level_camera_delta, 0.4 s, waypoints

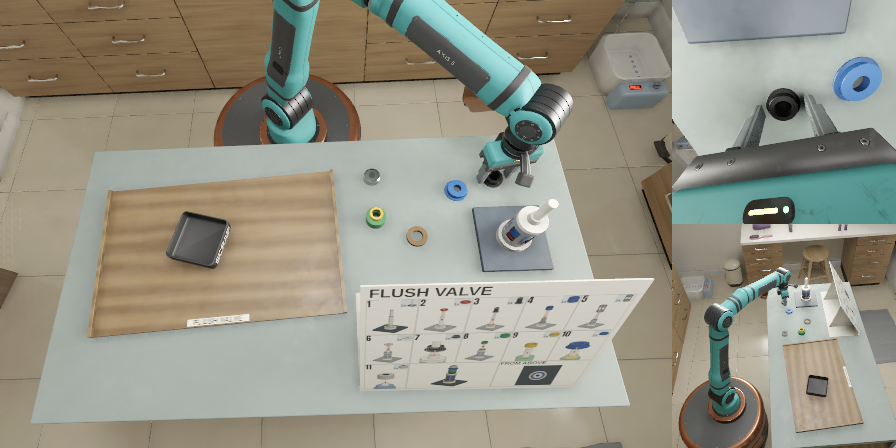R 349 790 430, 0 100 0, -98 0 -20, 56. Base. Camera 1688, -3 93 37, 100 3 0

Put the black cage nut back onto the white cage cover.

R500494500499500500470 B501499500
